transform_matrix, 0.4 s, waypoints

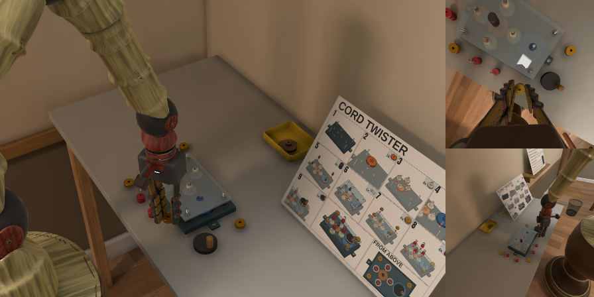R 395 140 68, 1 0 -100, 59 -81 0, 24. Base. Camera 42 -740 1034, 38 67 -64, 87 -50 -1
matrix: 0.805 0.593 0.011 0.395 0.593 -0.805 0.004 0.140 0.011 0.003 -1.000 0.068; gripper: 0.024
base: 0.000 0.000 0.000

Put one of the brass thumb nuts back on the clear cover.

matrix: 0.586 0.810 0.007 0.422 0.810 -0.586 0.006 0.141 0.009 0.002 -1.000 0.093; gripper: 0.000
